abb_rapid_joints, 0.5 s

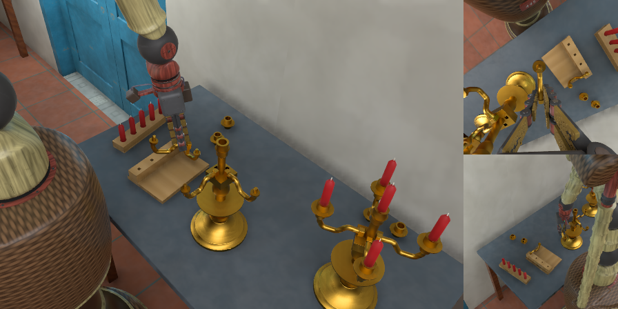R joints 10 7 21 133 -10 12 25, 407 -74 977, 12 -6 -99, 42 91 0, 11. Torso joints 297. Base. Camera -22 -741 1700, 48 53 -70, 77 -64 4
MoveAbsJ [9.6,7.0,20.5,133.0,-10.1,12.1,25.0], vmax, fine, tool0;
g_MoveTo 11.2;
Set_torso [296.7];
Set_base [0.0,0.0,0.0];

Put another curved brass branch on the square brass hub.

MoveAbsJ [7.8,-1.0,29.4,125.1,-34.3,21.9,86.1], vmax, fine, tool0;
g_MoveTo 0.2;
